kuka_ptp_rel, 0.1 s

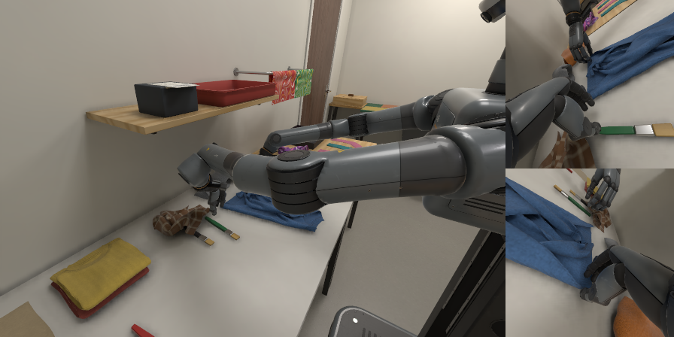R joints 58 36 -62 61 94 -46 -46, 699 -114 798, 8 -1 -100, 40 91 3, 22, tips 16 27 124, 25 65 125, 6 66 125, -14 67 121. L joints 67 44 -70 59 115 -55 -58, 683 170 840, -1 0 -100, -31 95 0, 35, tips 17 -21 124, 26 -72 125, 6 -73 125, -15 -73 121. Torso joints 643. Base. Camera 232 672 1317, 47 -77 -43, -85 -53 2

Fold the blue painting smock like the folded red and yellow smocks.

R: GRIP(10.8)
R: SET_thumb({thumb_x 0.0, thumb_y 2.0, thumb_z -0.5})
R: SET_index({index_x -0.2, index_y -1.7, index_z -0.4})
R: SET_middle({middle_x 0.0, middle_y -1.6, middle_z -0.5})
R: SET_ring({ring_x 0.1, ring_y -1.3, ring_z 0.0})
L: GRIP(34.9)
